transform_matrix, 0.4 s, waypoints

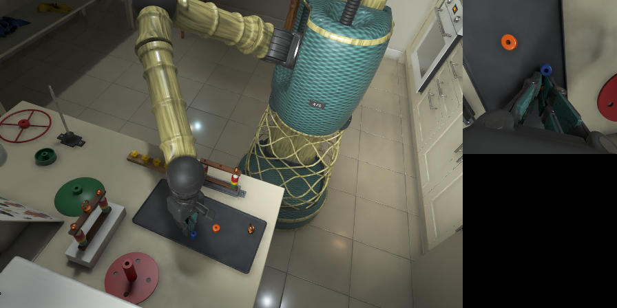R 801 -282 25, 0 0 -100, 86 -52 0, 8. Base. Camera 1188 -121 818, -65 -11 -75, -29 95 11
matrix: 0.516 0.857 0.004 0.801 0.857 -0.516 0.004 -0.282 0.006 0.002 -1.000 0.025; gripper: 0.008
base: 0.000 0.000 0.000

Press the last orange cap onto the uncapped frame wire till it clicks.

matrix: 0.108 0.994 -0.001 0.700 0.994 -0.108 0.000 -0.294 0.000 -0.001 -1.000 0.119; gripper: 0.000
